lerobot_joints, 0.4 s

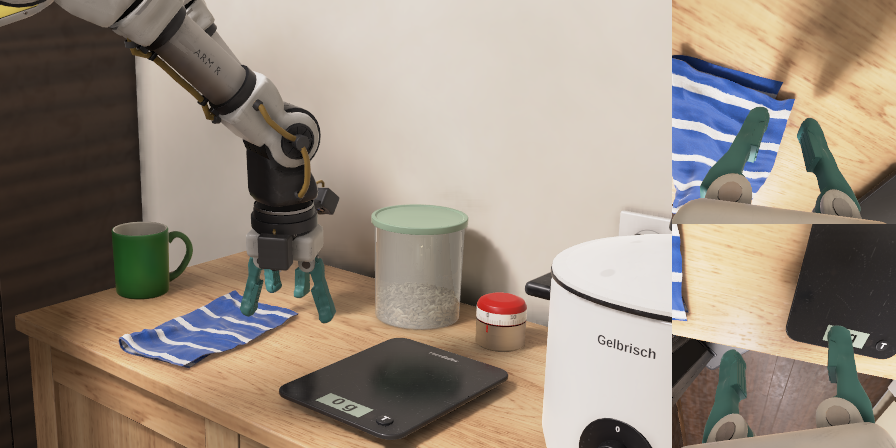R joints -13 60 15 74 -12 44 -44, 531 34 104, 3 9 -100, 96 -29 0, 72. L joints 1 61 -12 83 12 34 42, 531 274 50, 4 8 -100, 85 -52 0, 26. Torso joints 722. Camera 533 -979 468, 5 96 -26, 100 -5 1
{"right_j1.pos": -13.5, "right_j2.pos": 59.5, "right_j3.pos": 14.6, "right_j4.pos": 74.0, "right_j5.pos": -12.2, "right_j6.pos": 44.5, "right_j7.pos": -44.1, "right_grip.pos": 100, "left_j1.pos": 1.1, "left_j2.pos": 61.2, "left_j3.pos": -12.0, "left_j4.pos": 83.0, "left_j5.pos": 11.6, "left_j6.pos": 33.7, "left_j7.pos": 42.2, "left_grip.pos": 37, "t1.pos": 722.4}

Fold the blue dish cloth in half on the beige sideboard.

{"right_j1.pos": -13.5, "right_j2.pos": 59.6, "right_j3.pos": 14.6, "right_j4.pos": 73.9, "right_j5.pos": -12.2, "right_j6.pos": 44.6, "right_j7.pos": -44.1, "right_grip.pos": 100, "left_j1.pos": 1.6, "left_j2.pos": 63.8, "left_j3.pos": -11.6, "left_j4.pos": 81.6, "left_j5.pos": 11.9, "left_j6.pos": 32.3, "left_j7.pos": 42.0, "left_grip.pos": 37, "t1.pos": 722.4}
